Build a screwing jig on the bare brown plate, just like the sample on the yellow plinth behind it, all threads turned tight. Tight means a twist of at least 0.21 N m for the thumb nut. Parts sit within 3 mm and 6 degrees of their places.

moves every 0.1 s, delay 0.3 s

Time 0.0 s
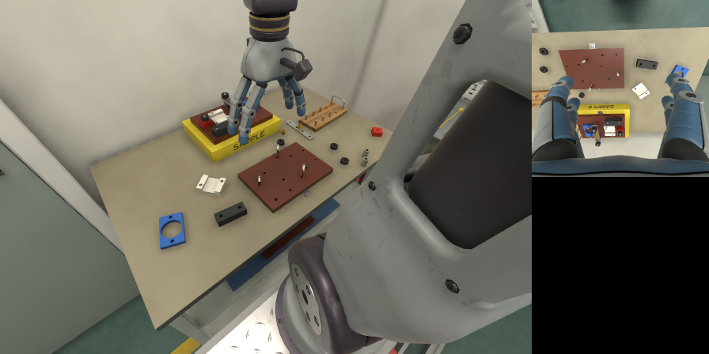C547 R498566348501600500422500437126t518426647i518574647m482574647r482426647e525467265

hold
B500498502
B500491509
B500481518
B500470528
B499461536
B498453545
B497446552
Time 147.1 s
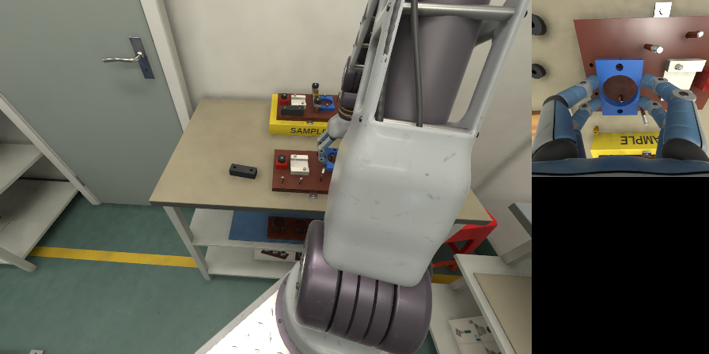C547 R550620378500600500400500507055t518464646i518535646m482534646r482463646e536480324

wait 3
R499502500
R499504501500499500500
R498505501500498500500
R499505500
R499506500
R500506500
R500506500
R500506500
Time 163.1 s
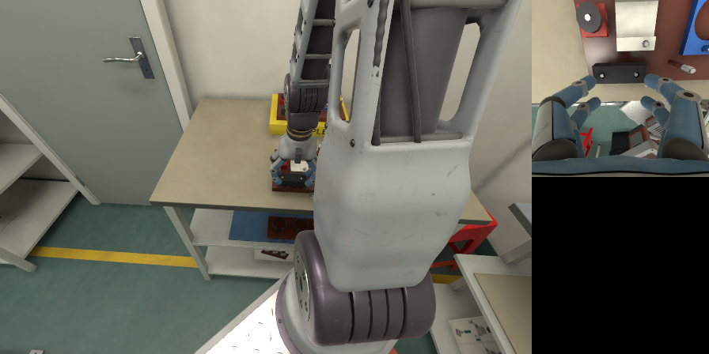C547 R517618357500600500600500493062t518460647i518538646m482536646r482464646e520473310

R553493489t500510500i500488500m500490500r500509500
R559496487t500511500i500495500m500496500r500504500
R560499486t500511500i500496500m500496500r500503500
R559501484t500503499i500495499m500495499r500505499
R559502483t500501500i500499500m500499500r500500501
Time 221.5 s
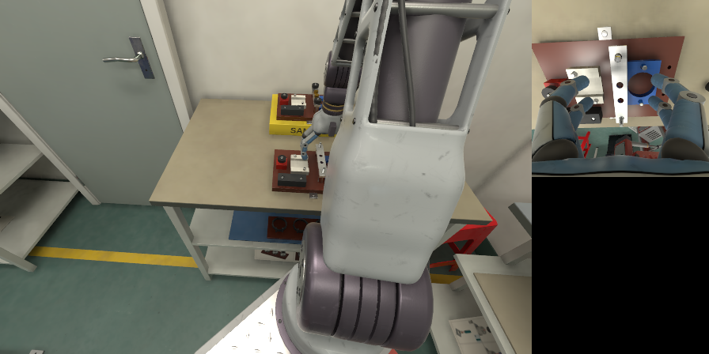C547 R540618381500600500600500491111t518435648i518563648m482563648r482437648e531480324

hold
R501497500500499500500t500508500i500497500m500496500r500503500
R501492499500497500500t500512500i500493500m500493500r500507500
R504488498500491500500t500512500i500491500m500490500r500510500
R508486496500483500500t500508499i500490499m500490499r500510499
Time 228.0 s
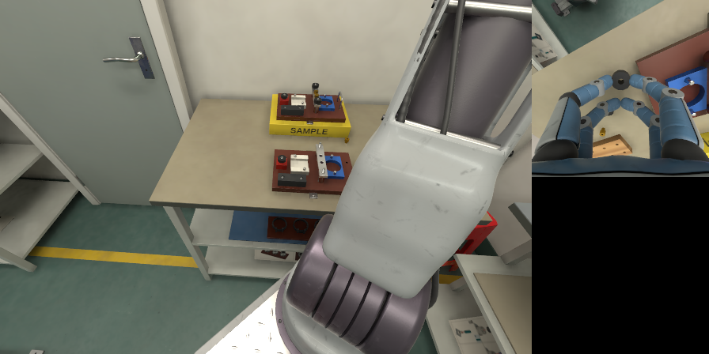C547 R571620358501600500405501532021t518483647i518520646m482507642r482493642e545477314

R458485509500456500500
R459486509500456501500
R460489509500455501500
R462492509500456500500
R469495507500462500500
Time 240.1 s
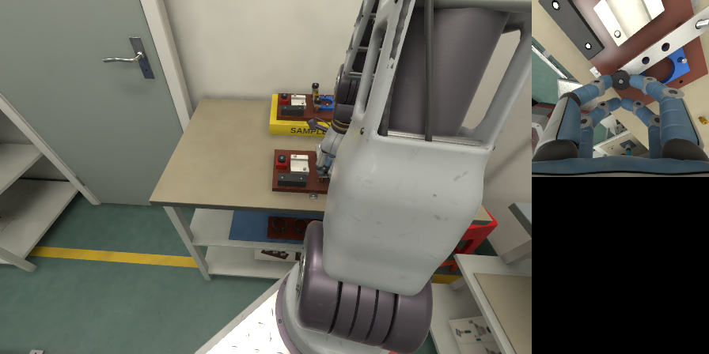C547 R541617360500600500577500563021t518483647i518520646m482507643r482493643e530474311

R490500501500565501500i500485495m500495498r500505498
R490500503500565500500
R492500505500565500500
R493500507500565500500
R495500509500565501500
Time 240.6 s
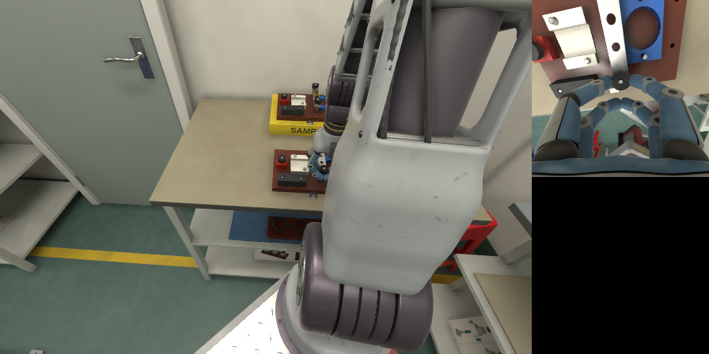C547 R536617360500600500591500458021t518483647i518520646m482506643r482494643e528474311

R497500509500561501500
R499500506500540500500
R499500503500517500500
hold
R500500500
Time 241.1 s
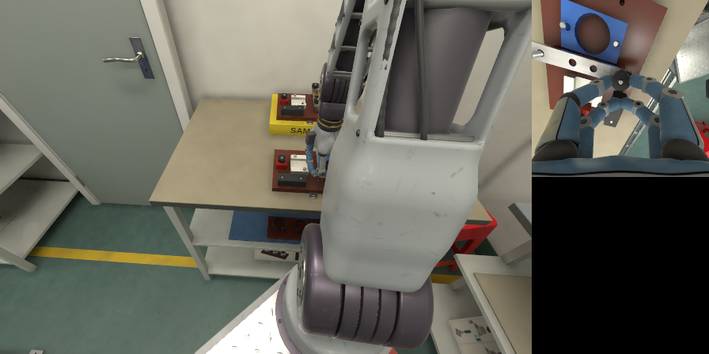C547 R534618364500600500514500401021t518483647i518519646m482506643r482494643e527474313

Rt501513495i499484494
Rt500507498i500492498m500497499r500503499
R500500500500499500500t499500500i500500501m500499500r500501500
R500500500500498500500t500499500i500501500m500501500r500499500
R500500499500496500500
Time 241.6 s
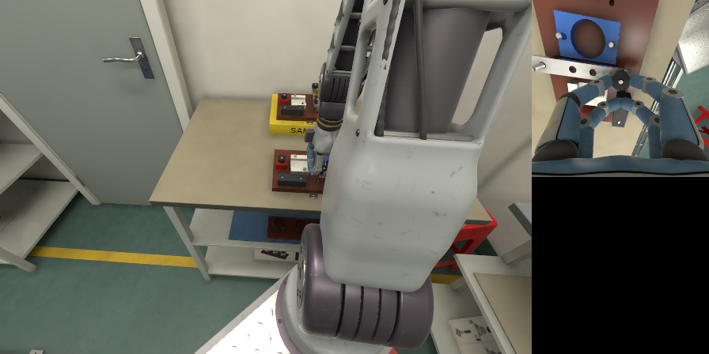C547 R534618364500600500511500401021t518483647i518520646m482506643r482494643e527475313

R501500497500484500500t500499500i500500499m500501500r500499500
R502500494500464499500i500501500m500501500r500499500
R503500492500447499500t500496500i500504500m500504500r500496500
R505500492500438500500t500495499i500504500
R507500493500436500500
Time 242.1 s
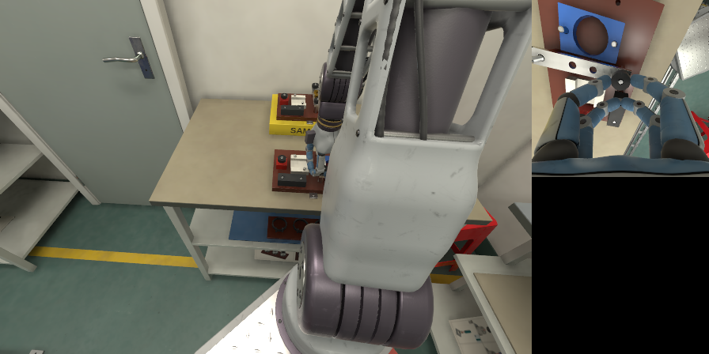C547 R534617363500600500535500406025t518480647i518522646m482508643r482492643e527474313

R509500494500436500500t500500499i500501500m500508502r500492502
R509500496500435499500t500501500i500499500m500509502r500491502
R511500498500435499500i500498501m500509503r500491503
R510500501500435499500i500497500
R510500503500436500500i500498500m500503501r500497501
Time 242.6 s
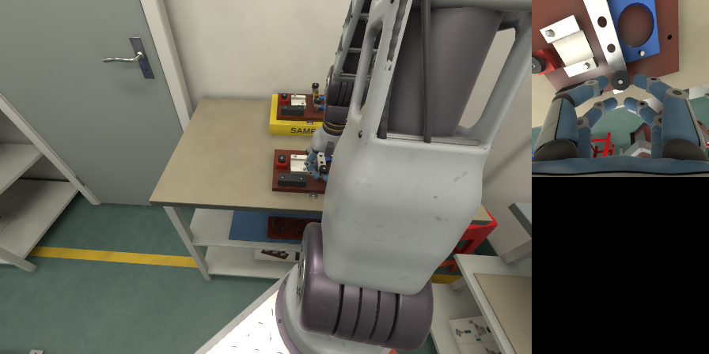C547 R538617359500600500599500487032t518477646i518525646m482516644r482484644e529474311

R509500505500436500500
R508500507500435499500m500501500r500499500
R505500509500435499500
R503500510500435499500r500499500
R502500510500436499500
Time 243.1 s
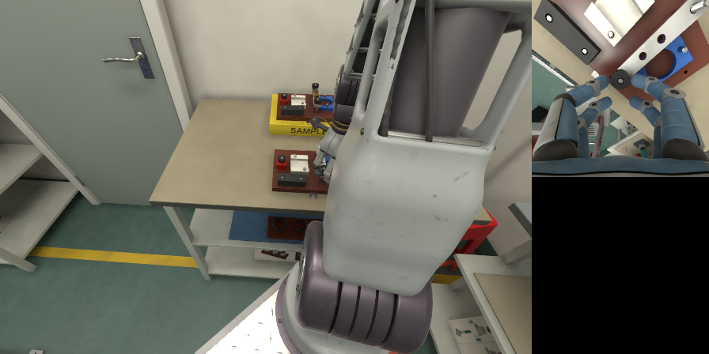C547 R542617361500600500556500583030t518477646i518523647m482522646r482478646e531474312

R500500510500436499500
R497500510500436499500
R494500509500435500500
R493500508500435500500
R491500506500435499500
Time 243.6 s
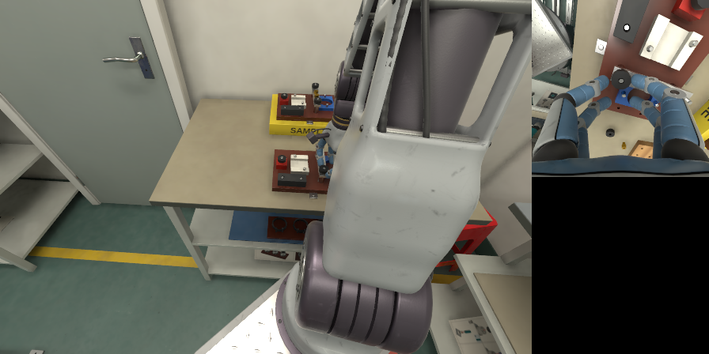C547 R543617366500600500450500587030t518477646i518523647m482522646r482478646e531475315

R490500504500435499500
R490500501500436499500
R490500499500436500500
R490500497500436499500
R491500495500435499500
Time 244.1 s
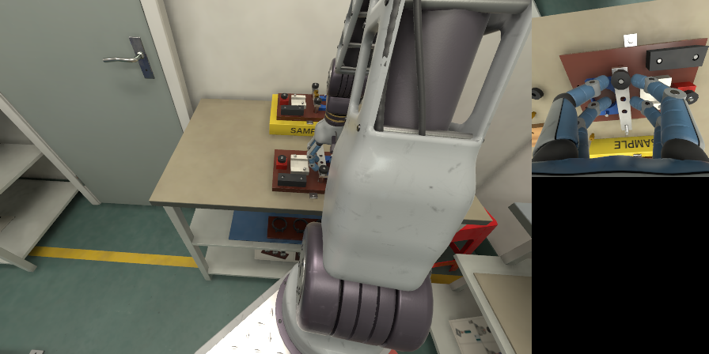C547 R539617369500600500400500493030t518477646i518523647m482522646r482478646e529476316

R492500493500435499500
R495500494500449500500
R498500497500473500500
R500500499
R500500499500499500500
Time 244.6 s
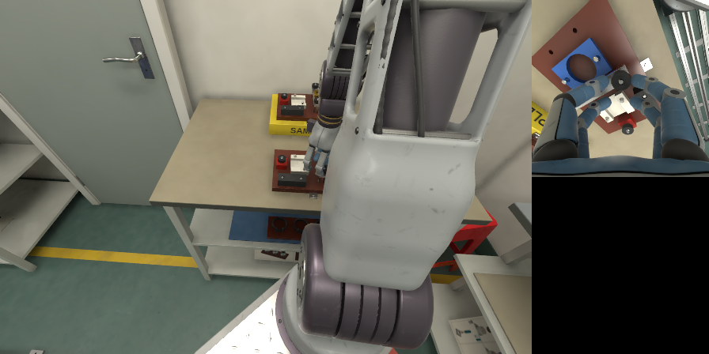C547 R534617366500600500457501410030t518477646i518523647m482522646r482478646e528475315

hold
R500500500
Rt500501500i500498500m500499500r500501500
R500500500500501500500t500504500i500495500m500496500r500504500
R500500500500502500500i500495500
R500500501500504500500t500504500i500500499m500496500r500504500
R501500502500509500500t500502500i500501499m500496500r500504500
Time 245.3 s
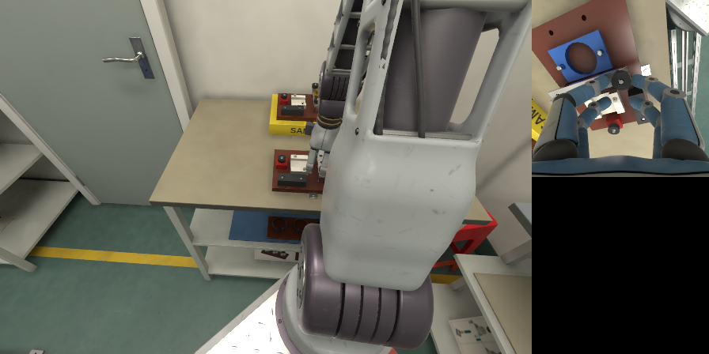C547 R534618366500600500464501407028t518478646i518522647m482522646r482478646e528475315

R503500504500526500500i500494498m500498499r500502499
R505500505500545501500t500505498i500487496m500492497r500508497
R507500506500558501500t500510497i500482495m500487495r500513495
R509500506500562501500t501511496i500482494m500488495r500513495
R510500504500564500500t501511496i500482494m500491497r500509497
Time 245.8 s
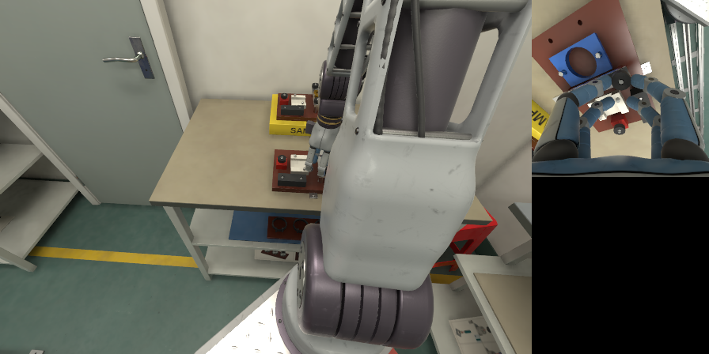C547 R535618367500600500442501419023t518481646i518521646m482516646r482484646e528475315

R510500501500564500500i500481493
R510500499500564500500
R510500497500564501500
R509500495500565501500
R508500493500565501500
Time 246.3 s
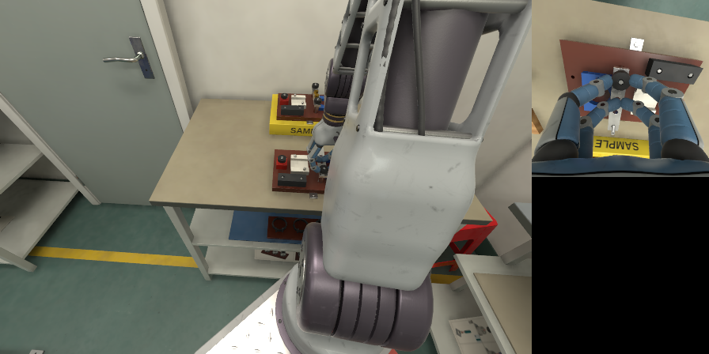C547 R539618368500600500401500512020t519483646i518519646m482506642r482493642e530476316

R506500491500565500500
R504500490500564500500
R502500490500564500500
R500500490500564501500
R497500490500565501500
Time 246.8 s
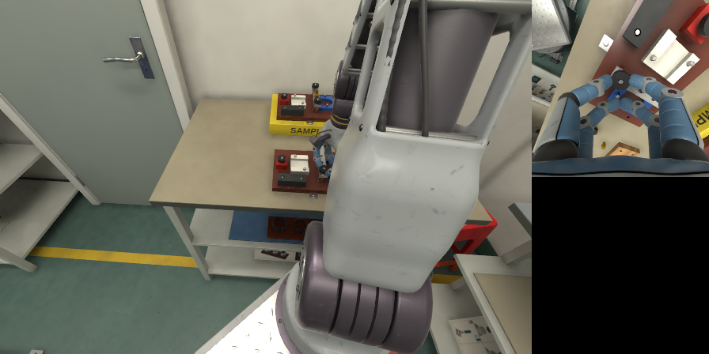C547 R543618365500600500468500595020t519483646i518519646m482506643r482493643e531475314

R495500491500565501500
R493500492500565500500t499511496i501482494
R491500494500564500500
R490500496500564501500i501483494
R490500498500565501500i501483494
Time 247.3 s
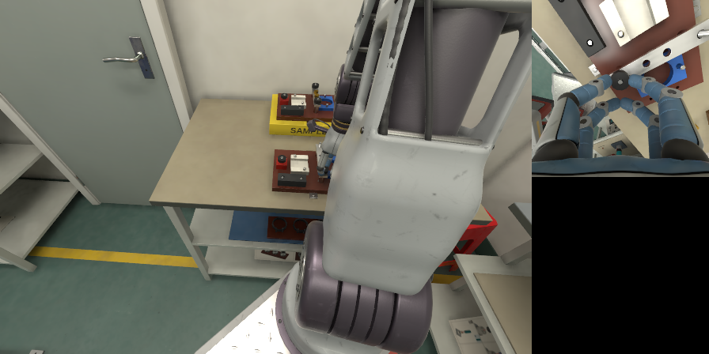C547 R542618361500600500571500571020t519482646i518518646m482506643r482493643e531474312

R490500500500565501500i501483494
R490500503500564500500i501483494
R491500505500564501500i501483493
R492500507500565501500i501483493
R494500509500565501500i501482493
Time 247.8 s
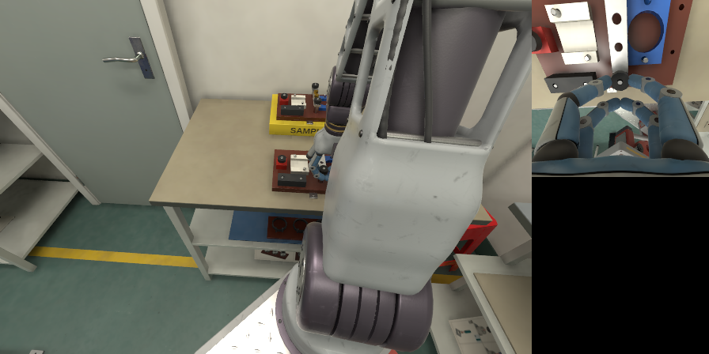C547 R537618360500600500595500468020t518482646i518518647m482506643r482493643e528474311

R496500509500561500500i501483494
R498500507500540500500i501482493
R499500503500517500500i501482493
Ri501482493
Ri501482493
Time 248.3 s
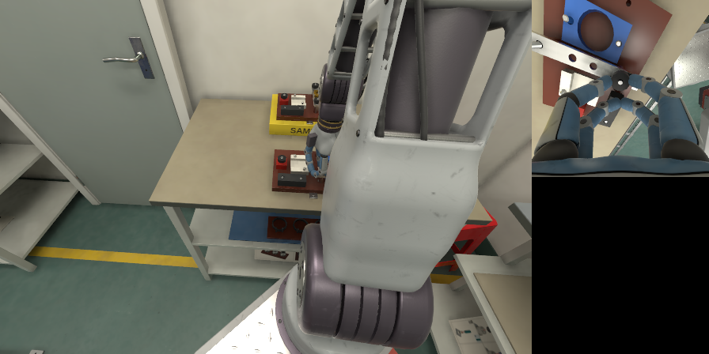C547 R534618363500600500518500402020t518482646i518519647m482506643r482493643e527475314

Ri501482493
Rt500506498i501491497m500498499r500502499
Rt499500500i500499500m500499500r500501500
R500500500500497500500t500499500i500501500m500501500r500499500
R500500500500495500500
R500501498500483500500t500499500i500500499m500501500r500499500
R501501494500464500500t500499500i500501500m500502500r500498500
R503500492500447500500t500496500i500503500m500504500r500496500
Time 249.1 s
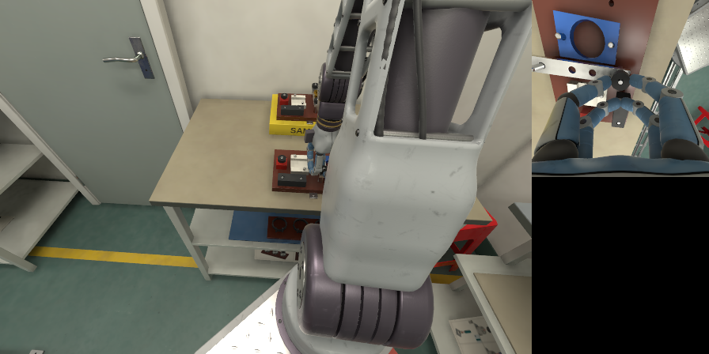C547 R534618364500600500513500401024t518481647i518521647m482507643r482492643e527475314

R506500492500438500500i500503500
R508500493500436500500
R509500494500435499500t501500500i500500499m500506502r500494502
R509500496500435499500i500499500m500509503r500492503
R510500498500435499500m500509503r500492503
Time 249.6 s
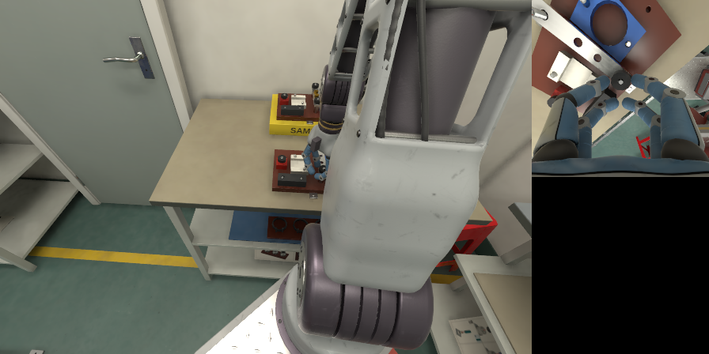C547 R536618361500600500578500437031t518477647i518524647m482511643r482489643e528474312

R511500501500435500500m500507502r500494502
R510500503500435500500i500499500r500496501
R509500506500435500500
R507500507500435499500
R506500509500435499500
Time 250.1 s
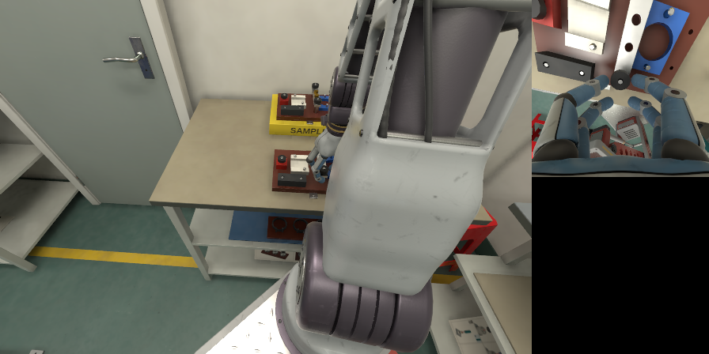C547 R540618360500600500591500542030t519477647i518523647m482521646r482480646e530474312

R504500509500436499500m500501500r500499500
R501500510500436499500
R499500510500435499500
R497500510500435499500
R495500509500435500500
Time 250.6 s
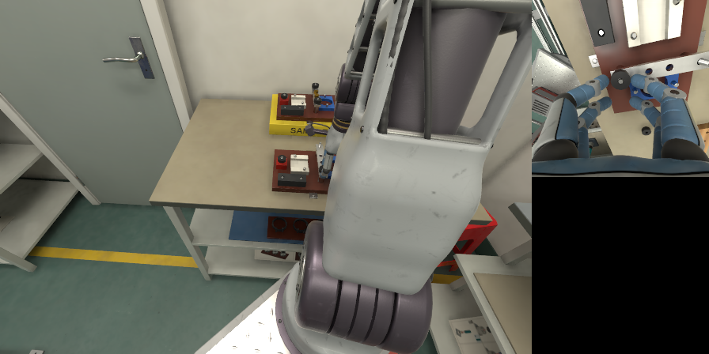C547 R543618363500600500502500600029t519477647i518523647m482522646r482478646e532475314

R492500508500435500500
R491500506500435499500
R490500503500436499500
R490500501500436499500
R490500499500435499500
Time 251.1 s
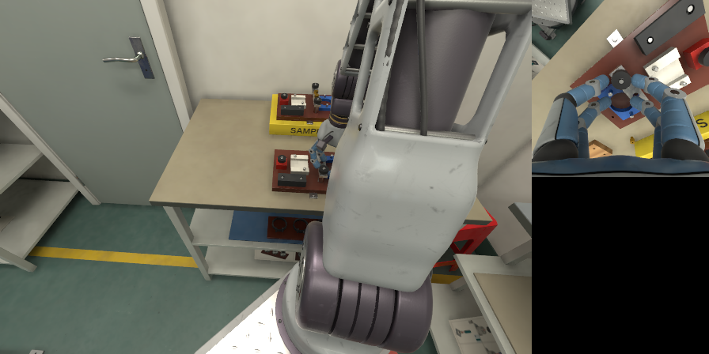C547 R541618368500600500411500546029t519477647i518523647m482523646r482477646e530476316

R490500497500435499500
R491500495500435500500
R492500493499436500500
R495500494500449500500
R498500496500472499500
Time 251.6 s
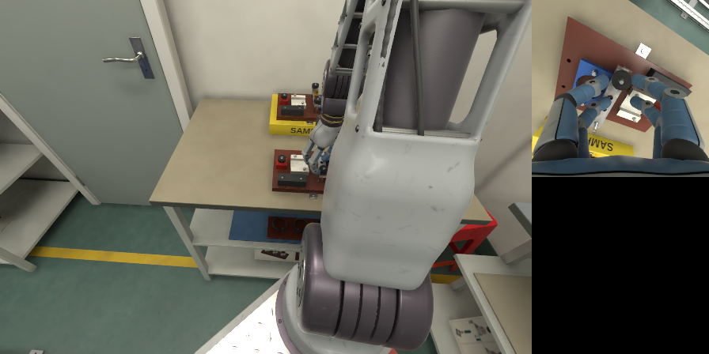C547 R536618368501600501420501440030t519477647i518523647m482523646r482477646e528476316

hold
hold
hold
R500500500500501500500t500504500i500496500m500497500r500503500
R500500500500502500500t500505500i500495500m500496500r500505500
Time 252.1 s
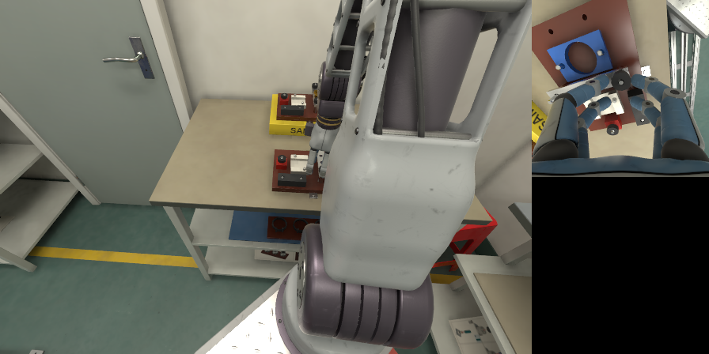C547 R534618366501600500466500406029t519477647i518523647m482523646r482477646e527475315

R500500501500504501500t500505500i500499500m500496500
R501500502500509501500t500502500m500496500r500505500
R503500504500526500500i500498499m500498500r500501500
R505500505500545500500t500505498i500490497m500495498r500505498
R507500506500558500500t500509497i500485495m500489496r500511496
R508500505500563501500t500512495i500482493m500486494r500515494
